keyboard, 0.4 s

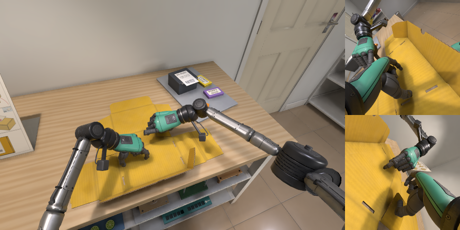R -61 577 453, -53 82 22, -78 -38 -49, 29, tips 16 16 107, 16 77 107, 6 44 74, -10 40 66, -21 39 59. L -118 598 340, -1 100 1, -94 0 -35, 46, tips 15 -4 125, 15 -87 125, 6 -44 73, -10 -40 65, -22 -40 59. Base. Camera 614, 2 72 70, 100 -3 0

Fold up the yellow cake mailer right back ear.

R> a1 f2 s1 x1
